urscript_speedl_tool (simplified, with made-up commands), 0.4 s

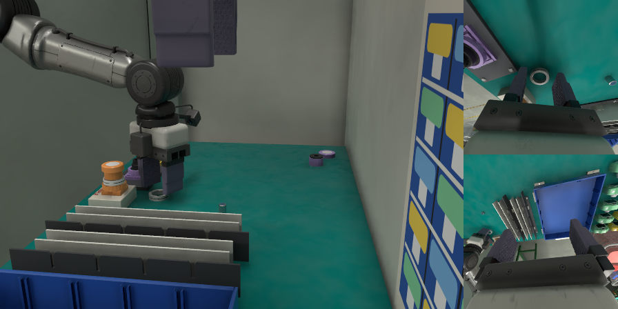R -24 22 375, 0 100 0, -16 0 -99, 94. L -125 274 757, 0 100 0, 76 0 -65, 47. Base. Camera 302, 0 29 96, 100 1 0

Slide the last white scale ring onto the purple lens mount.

right: speedl(in_tool([0.000, 0.000, 0.000, 0.00, 0.00, 0.00]), a=5)
right: rq_move(0)
left: speedl(in_tool([0.000, 0.000, 0.028, 0.00, 0.00, 0.00]), a=5)
left: rq_move(187)
set_base([0.000, 0.000, 0.000])
